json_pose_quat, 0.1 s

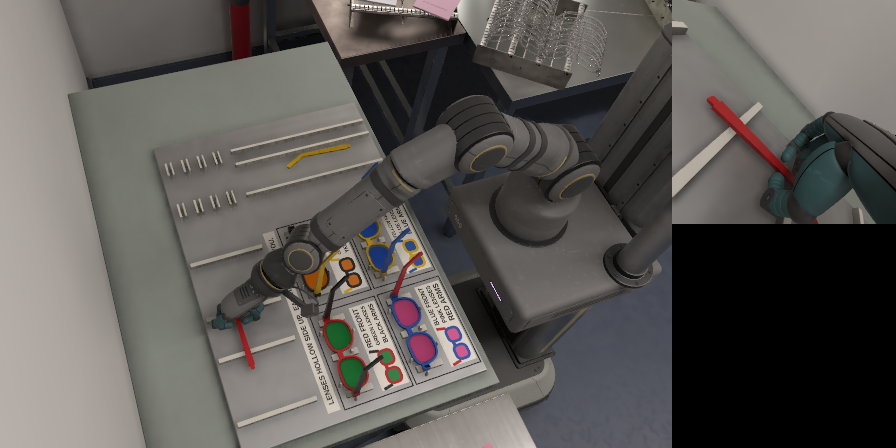R 634 14 16, 9 0 -100, 100 0 9, 8, tips 14 25 90, 15 54 92, 5 37 62. Base. Camera 715 460 1088, -25 -46 -85, -93 35 9
{"arm": {"position": [0.634, 0.014, 0.016], "rotation": [0.031, 0.707, 0.706, 0.035], "gripper": 0.008, "thumb": [0.014, 0.025, 0.090], "index": [0.015, 0.054, 0.092], "middle": [0.005, 0.037, 0.062]}, "base": [0.000, 0.000, 0.000]}

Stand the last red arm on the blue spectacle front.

{"arm": {"position": [0.634, 0.014, 0.015], "gripper": 0.007, "thumb": [0.014, 0.026, 0.090], "index": [0.015, 0.052, 0.092]}}
